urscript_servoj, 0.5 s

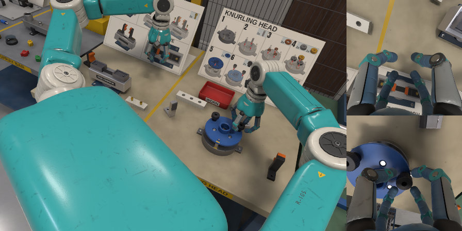R joints 104 19 -84 63 105 -85 152, 510 10 92, -1 0 -100, 2 -100 0, 36, tips 0 -25 123, 25 0 122, 0 24 123, -25 0 123. L joints 75 82 -57 99 -81 98 -144, 457 405 141, 0 0 -100, -100 -2 0, 35, tips 0 24 123, 24 0 123, 0 -24 123, -24 0 123. Torso joints 380. Base. Camera -79 -217 681, 52 47 -72, 76 -64 13
servoj([1.8107, 0.3342, -1.4699, 1.1010, 1.8348, -1.4884, 2.6596]) # right
rq_move(183) # right
set_thumb([0.000, -0.025, 0.123]) # right
set_index([0.025, 0.000, 0.122]) # right
set_middle([0.000, 0.024, 0.123]) # right
set_ring([-0.025, 0.000, 0.123]) # right
servoj([1.3059, 1.4296, -0.9915, 1.7270, -1.4078, 1.7133, -2.5067]) # left
rq_move(184) # left
set_thumb([0.000, 0.024, 0.123]) # left
set_index([0.024, 0.000, 0.123]) # left
set_middle([0.000, -0.024, 0.123]) # left
set_ring([-0.024, 0.000, 0.123]) # left
set_torso([0.380])
set_base([0.000, 0.000, 0.0000])

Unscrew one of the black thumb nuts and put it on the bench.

servoj([1.8083, 0.3354, -1.4693, 1.1037, 1.8333, -1.4882, 2.6511]) # right
rq_move(199) # right
set_thumb([0.000, -0.021, 0.123]) # right
set_index([0.022, 0.000, 0.122]) # right
set_middle([0.000, 0.020, 0.123]) # right
set_ring([-0.020, 0.000, 0.123]) # right
set_thumb([0.000, 0.024, 0.124]) # left
set_index([0.025, 0.000, 0.123]) # left
set_middle([0.000, -0.025, 0.123]) # left
set_ring([-0.025, 0.000, 0.123]) # left
set_base([0.000, 0.000, 0.0002])
